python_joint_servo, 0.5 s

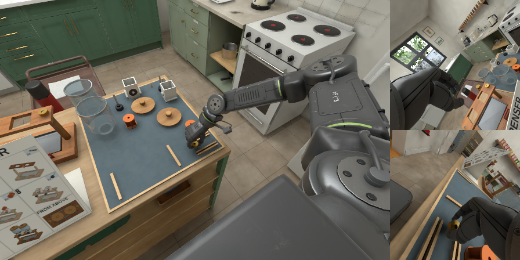R joints 79 63 -115 97 122 -35 -73, 440 -247 40, 0 -1 -100, 17 99 -1, 12, tips 13 21 104, 13 55 106, 5 37 54, -8 33 49, -18 33 44. L joints 115 73 -92 96 102 -52 -9, 573 330 455, 36 -11 -93, -79 50 -36, 16, tips 13 -25 105, 20 -53 105, 5 -54 106, -8 -34 55, -18 -33 50. Torso joints 849. Base. Head -33 52. Camera 118 -40 632, 52 -33 -79, -54 -84 0
right.servo_j([1.378, 1.096, -2.012, 1.696, 2.136, -0.604, -1.276])
right.gripper.move(0.012)
right.move_thumb(0.013, 0.021, 0.104)
right.move_index(0.013, 0.055, 0.106)
right.move_middle(0.005, 0.037, 0.054)
right.move_ring(-0.008, 0.033, 0.049)
right.move_little(-0.018, 0.033, 0.044)
left.servo_j([2.010, 1.271, -1.612, 1.672, 1.787, -0.910, -0.153])
left.gripper.move(0.016)
left.move_thumb(0.013, -0.025, 0.105)
left.move_index(0.020, -0.053, 0.105)
left.move_middle(0.005, -0.054, 0.106)
left.move_ring(-0.008, -0.034, 0.055)
left.move_little(-0.018, -0.033, 0.050)
torso.move(0.849)
base.move(0.000, 0.000, 0.000)
head.move(-0.567, 0.908)

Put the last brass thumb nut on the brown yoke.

right.servo_j([1.595, 1.270, -2.069, 1.758, 2.035, -0.603, -0.908])
right.gripper.move(0.000)
right.move_thumb(0.014, 0.038, 0.099)
right.move_index(0.015, 0.038, 0.100)
right.move_middle(0.005, 0.038, 0.053)
right.move_ring(-0.009, 0.035, 0.047)
right.move_little(-0.018, 0.035, 0.043)
left.servo_j([2.007, 1.272, -1.613, 1.673, 1.786, -0.907, -0.154])
left.gripper.move(0.017)
left.move_thumb(0.013, -0.024, 0.105)
left.move_middle(0.005, -0.053, 0.106)
torso.move(0.850)
